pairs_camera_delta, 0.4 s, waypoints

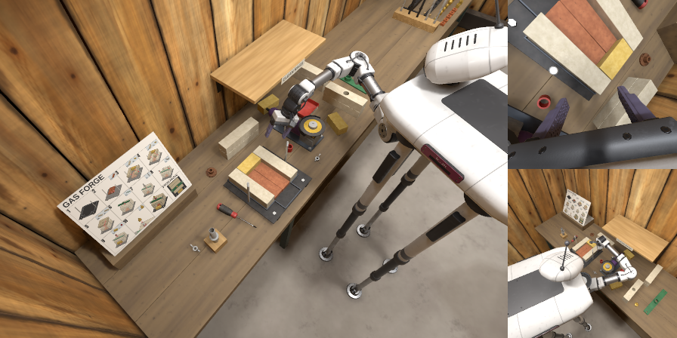R 100 -155 1357, -35 66 67, -89 -1 -46, 80. Base. Camera 1252, -1 -53 -85

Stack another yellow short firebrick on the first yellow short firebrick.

position x=+86 y=-106 z=+60 rotation rx=-16.0 ry=+2.3 rz=+18.0 | base forward=+0 left=+0 turn_left=+0.0
